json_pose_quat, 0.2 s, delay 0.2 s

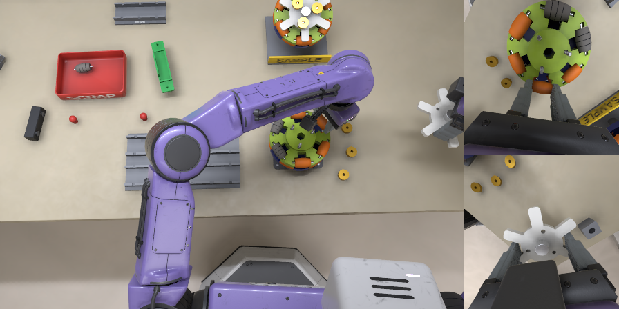R 483 -309 167, 0 0 -100, 91 -42 0, 82. L 493 -63 92, -1 0 -100, 82 58 -1, 35. Base. Camera 142 132 963, 29 1 -96, 5 -100 0
{"right": {"position": [0.483, -0.309, 0.167], "rotation": [0.001, -0.841, -0.540, -0.002], "gripper": 0.082}, "left": {"position": [0.493, -0.063, 0.092], "rotation": [0.003, -0.460, -0.888, 0.003], "gripper": 0.035}, "base": [0.000, 0.000, 0.000]}

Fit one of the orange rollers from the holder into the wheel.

{"right": {"gripper": 0.075}, "left": {"position": [0.494, -0.062, 0.085], "rotation": [0.024, -0.460, -0.886, 0.046], "gripper": 0.027}}
